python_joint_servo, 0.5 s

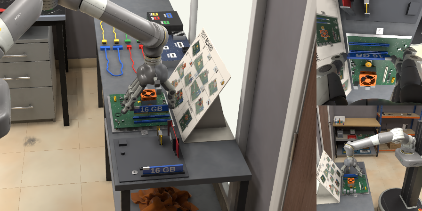R joints -48 61 -61 87 34 79 139, 666 112 79, -1 -1 -100, -100 9 1, 125, tips 0 -75 177, 30 105 172, 0 73 179, -30 98 175. Torso joints 737. Camera 272 -1519 1106, 21 83 -52, 97 -23 3
arm.servo_j([-0.840, 1.065, -1.065, 1.522, 0.586, 1.372, 2.424])
arm.gripper.move(0.125)
arm.move_thumb(0.000, -0.075, 0.177)
arm.move_index(0.030, 0.105, 0.172)
arm.move_middle(0.000, 0.073, 0.179)
arm.move_ring(-0.030, 0.098, 0.175)
torso.move(0.737)

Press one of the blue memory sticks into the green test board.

arm.servo_j([-0.838, 1.074, -1.056, 1.526, 0.606, 1.355, 2.422])
arm.gripper.move(0.110)
arm.move_thumb(0.000, -0.030, 0.175)
arm.move_index(0.030, 0.108, 0.170)
arm.move_middle(0.000, 0.004, 0.169)
arm.move_ring(-0.030, 0.097, 0.176)
